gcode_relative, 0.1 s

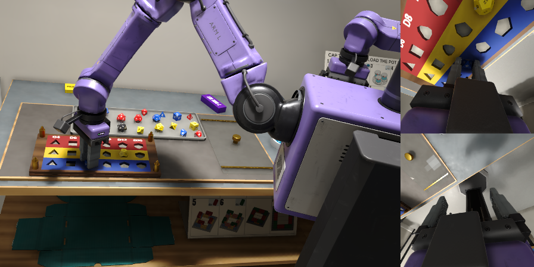R 357 19 1114, 0 0 -100, 0 -100 0, 94. L 152 620 891, 0 0 -100, -64 -77 0, 27. Base. Camera -661 319 1519, 86 3 -50, 15 -97 19

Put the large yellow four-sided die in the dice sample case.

T2 G91 G1 X1.7 Y0.6 Z8.6 A-0.1 B-0.2 C0.2 S26.9
